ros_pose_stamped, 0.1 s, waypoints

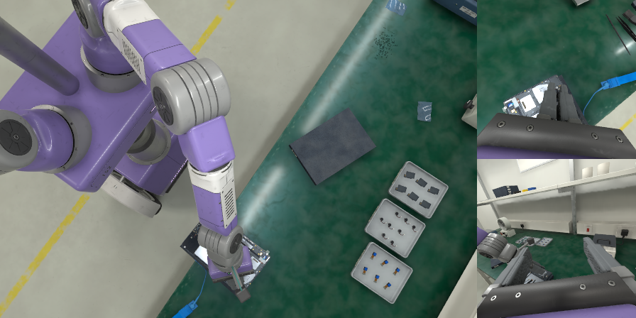R 463 -341 295, 86 50 -9, 50 -86 4, 94. L 565 -161 69, 42 -38 -82, -67 -74 0, 9. Camera 470 -9 932, -9 12 -99, 82 57 0
right_pose: {position: {x: 0.4633, y: -0.3406, z: 0.2946}, orientation: {x: -0.709, y: -0.204, z: -0.655, w: 0.163}}
right_gripper: {position: 0.0940}
left_pose: {position: {x: 0.5651, y: -0.1614, z: 0.0691}, orientation: {x: 0.890, y: -0.344, z: 0.280, w: 0.107}}
left_gripper: {position: 0.0088}

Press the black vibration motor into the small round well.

right_pose: {position: {x: 0.4638, y: -0.3399, z: 0.2947}, orientation: {x: -0.709, y: -0.204, z: -0.655, w: 0.163}}
left_pose: {position: {x: 0.5592, y: -0.1777, z: 0.0471}, orientation: {x: 0.890, y: -0.344, z: 0.280, w: 0.108}}
left_gripper: {position: 0.0067}
